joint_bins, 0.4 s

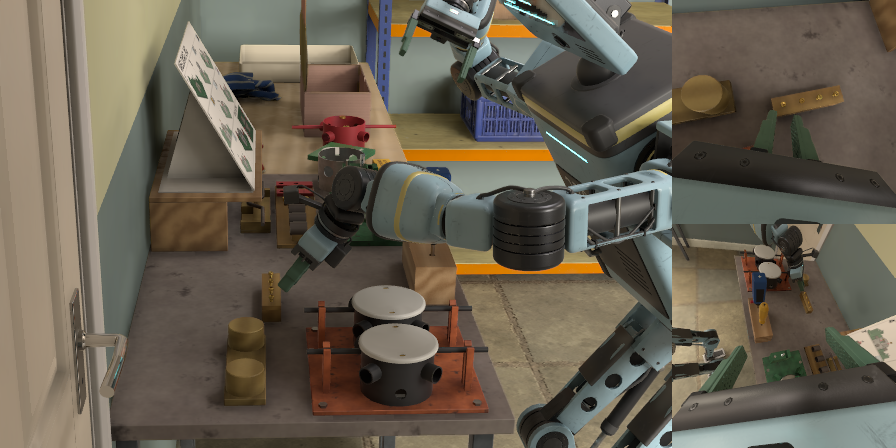R joints 65 80 23 134 -55 86 -24, 324 -281 1171, 45 61 -64, 89 -24 40, 110. L joints 120 24 -95 87 -110 56 36, 654 41 894, 48 -31 -82, -55 -84 0, 21. Torso joints 365. Camera 950 1637 1630, -21 -91 -37, -98 22 2

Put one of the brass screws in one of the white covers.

128 128 128 128 128 128 128 255 127 128 128 127 125 126 130 50 128
